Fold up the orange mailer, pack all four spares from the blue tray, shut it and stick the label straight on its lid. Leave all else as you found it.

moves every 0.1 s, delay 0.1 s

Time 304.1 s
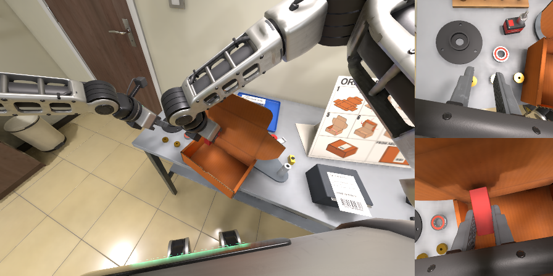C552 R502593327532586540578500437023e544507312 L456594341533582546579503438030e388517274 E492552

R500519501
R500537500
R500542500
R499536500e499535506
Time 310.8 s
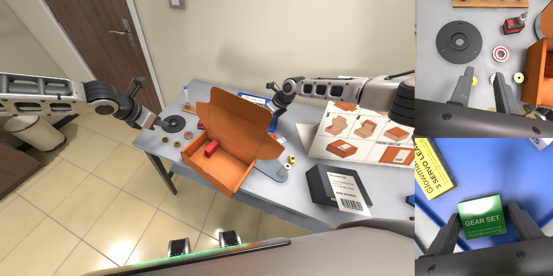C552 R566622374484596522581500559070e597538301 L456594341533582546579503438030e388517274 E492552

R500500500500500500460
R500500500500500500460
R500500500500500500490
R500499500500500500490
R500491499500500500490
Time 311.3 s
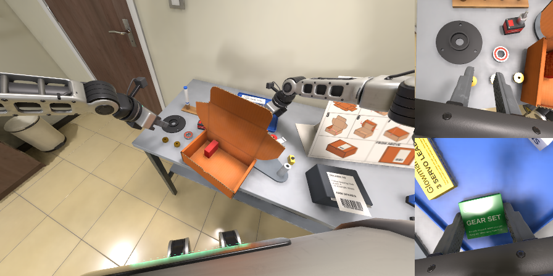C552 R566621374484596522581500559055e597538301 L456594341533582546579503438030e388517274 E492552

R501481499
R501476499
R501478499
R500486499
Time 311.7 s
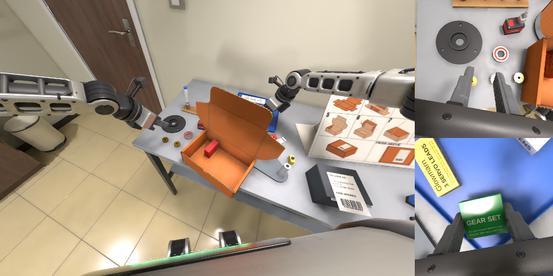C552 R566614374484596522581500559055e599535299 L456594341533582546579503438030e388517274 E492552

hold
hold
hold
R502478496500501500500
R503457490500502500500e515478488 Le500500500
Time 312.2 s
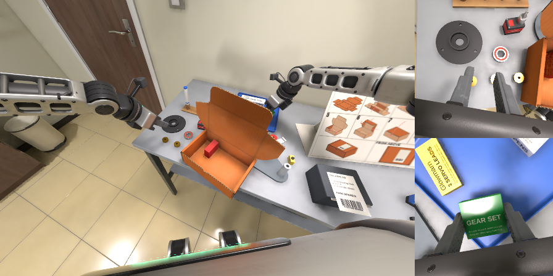C552 R566611374484596522581500559055e600533299 L456594341533582546579503438030e388517274 E492552

R503453477500507500500
R503464464498511499500
R503470457498514498500
R501471454498515498500
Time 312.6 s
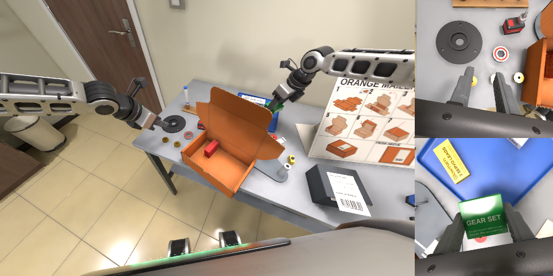C552 R568595364487596523586500551055e609525290 L456594341533582546579503438030e388518274 E492552

R499472452497515499500
R498473452496514498500
R496474452495514498500
R494474452494514498500
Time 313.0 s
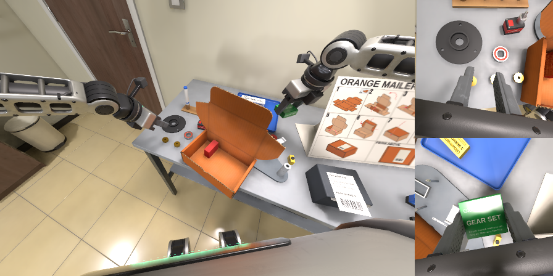C552 R568583345494597522595498532055e618523278 L456594341533582546579503438030e388518274 E492552

R492475451493515497500e505492488
R489476451493515496500
R485477451492515496500
R482479452491516496500
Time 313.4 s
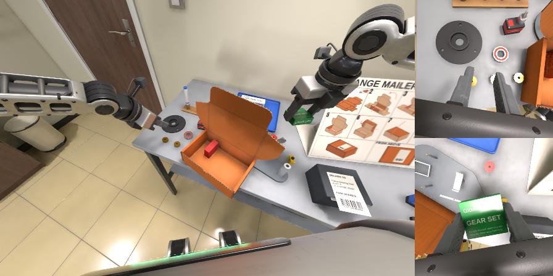C552 R564572324502599515599496511055e620520272 L456594341533582546579503438030e388517274 E492552

R477482454491517496500
R472487457492517495500
R466494463493517495500
R461501470495518495500e468474536
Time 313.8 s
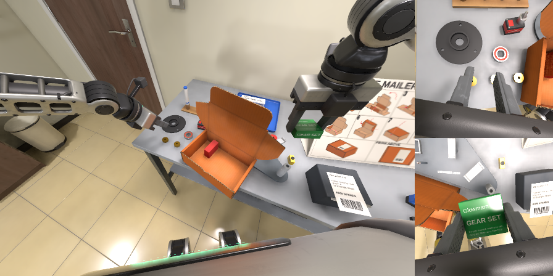C552 R555564305511599502599490488055e617515278 L456594341533582546579503438030e388517274 E492552

R457513481499518496500e460476540
R455523493504517497500e454484542
R459533505508516499500e455494538
R464538514511514500500e456502533
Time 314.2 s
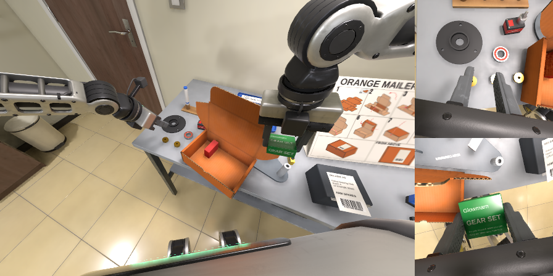C552 R538569296517598498591483463055e600506294 L456594341533582546579503438030e388517274 E492552

R470542521512512501500e461509528
R475544526513511502500
R481545528513510502500
R486543527512508502500
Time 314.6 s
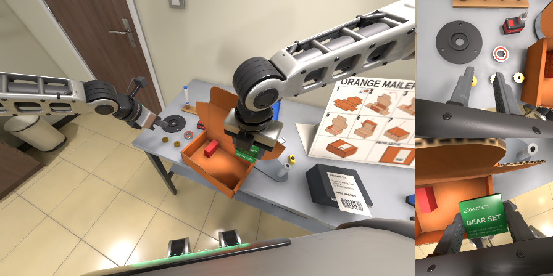C552 R526586304518598511583491444055e584508306 L456594341533582546579503438030e388517274 E492552

R491528518508505502500
hold
hold
hold
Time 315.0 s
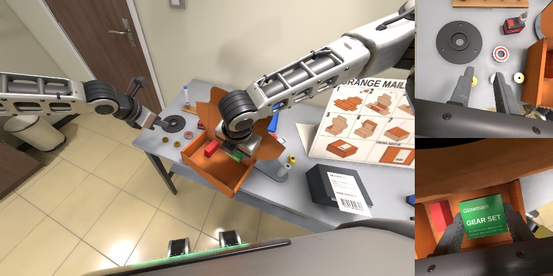C552 R522597312517596521578500437055e577515310 L456594341533582546579503438030e388517274 E492552

hold
hold
hold
R499500500
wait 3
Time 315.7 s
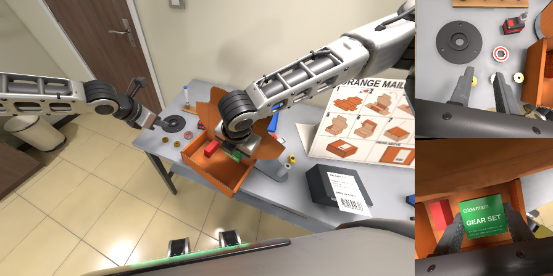C552 R522597312517596521578500437055e577515310 L456594341533582546579503438030e388517274 E492552

R500515500
R500530500
R500536500e490520506
R500534500
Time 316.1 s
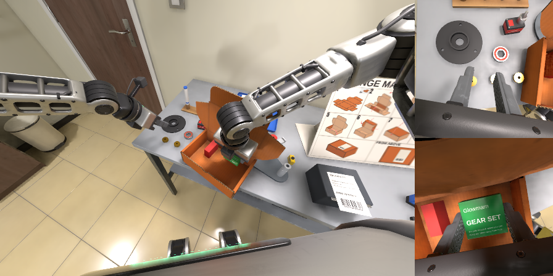C552 R522606312518596521578499437055e576519311 L456594341533582546579503438030e388517274 E492552

R500530500e496523503
R500526500e501528500
R500521500
R500516500500500500510
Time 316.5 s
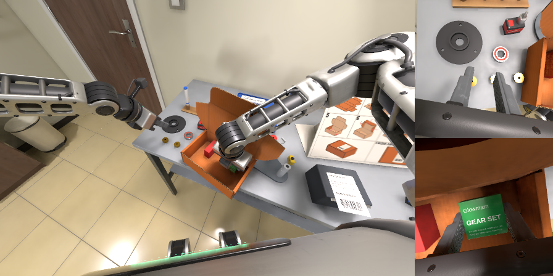C552 R521618312517596521578499437055e574529313 L456594341533582546579503438030e388517274 E492552

R500508500500500500509
hold
hold
hold
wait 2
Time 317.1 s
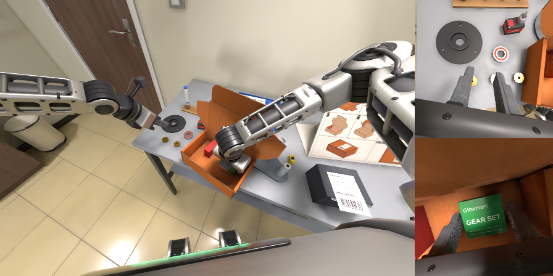C552 R522621312517596521578499437064e573533313 L456594341533582546579503438030e388517274 E492552

R500484500
R500467500
R500455500
R500451498500499500493e509469495
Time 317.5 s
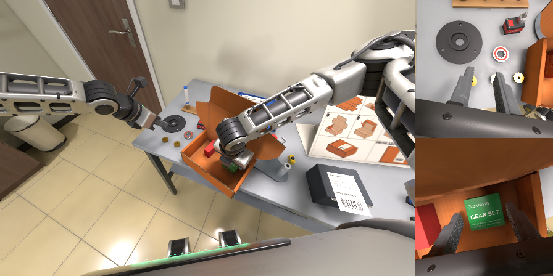C552 R522612312517596521578500437064e575529312 L456594341533582546579503438030e388517274 E492552

R503449490496496498500e510467493
R507450481492493497496e512470491
R514453475489490496500e519472487
R520456474487487496500
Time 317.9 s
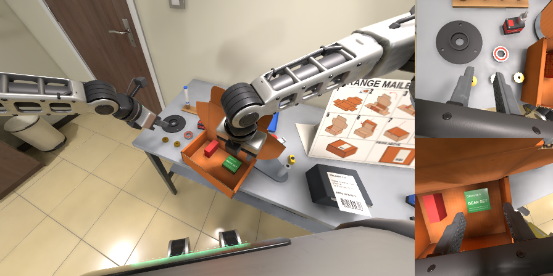C552 R524591306518597516582494443056e580516309 L456594341533582546579503438030e388518274 E492552

R528459477487486496500
R534461483487485497500
R541467491488484499500
R544474499490483500500
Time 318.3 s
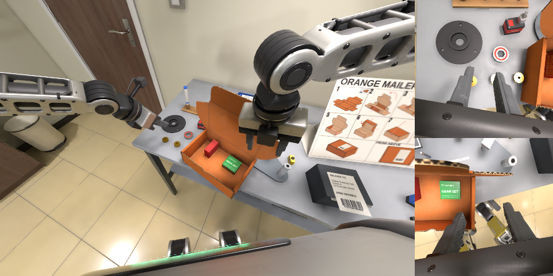C552 R536573298521598502592482464056e594508300 L456594341533582546579503438030e388517274 E492552

R545483510493482502500
R543491519497481503500
R537501529500481504500
R530509536502481505500
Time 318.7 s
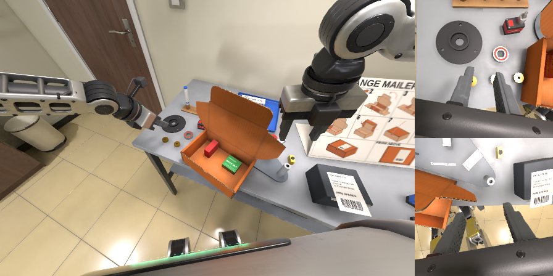C552 R554567303516599500598484492056e612513283 L456594341533582546579503438030e388517274 E492552

R522517543504481505500
R515522547505482505500e505509494
R507526550505483505500e498505505
R501527551505483504500e492502514
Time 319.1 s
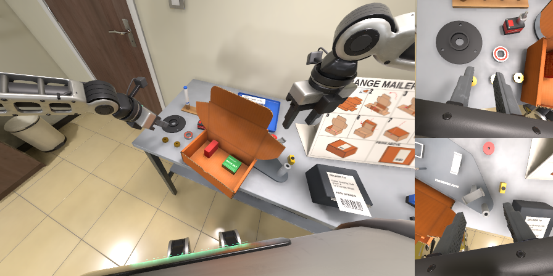C552 R562574321507599508598492518056e618520276 L456594341533582546579503438030e388517274 E492552

R495529550504484503500
R491529550503485503500
R488529550502486503500
R486528549502487502500
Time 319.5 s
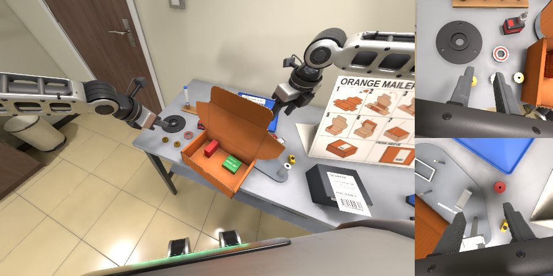C552 R560585342499599513592496539056e613521285 L456594341533582546579503438030e388517274 E492552

R484527548501487502500
R482527548501487502500
R480526548500488501500e461511532
R479525547500488501500
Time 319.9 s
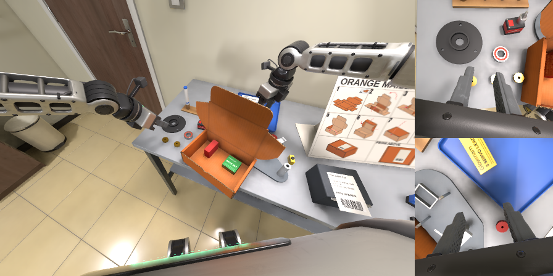C552 R552596362493599512583499556056e601525298 L456594341533582546579503438030e388517274 E492552

R480522545500489501500
R482521542500490501500
R487515530500493500500
R493508513
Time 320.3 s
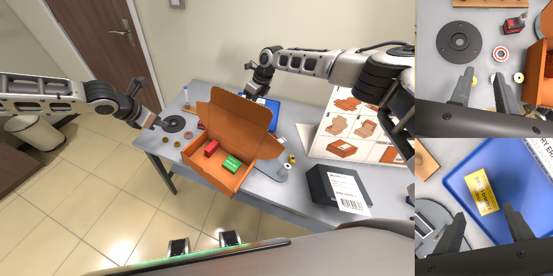C552 R544604380490599509573501568056e581532310 L456594341533582546579503438030e388517274 E492552

hold
R500502500501500500500
hold
hold
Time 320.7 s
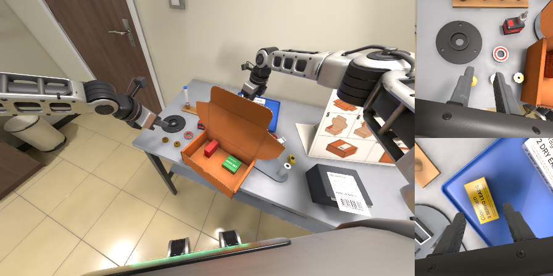C552 R543606382490599510572500569056e576535312 L456594341533582546579503438030e388517274 E492552

hold
R500511499503495503500
R500522498506491506500
R500527498506491507500
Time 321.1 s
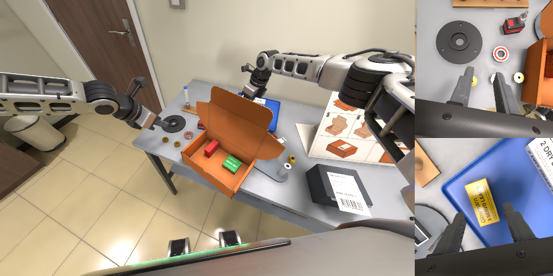C552 R543609382487598512569500573056e577536311 L456594341533582546579503438030e388517274 E492552

R498526500506492506500
R497524502504495504500
R497520503e492509501
R497511502
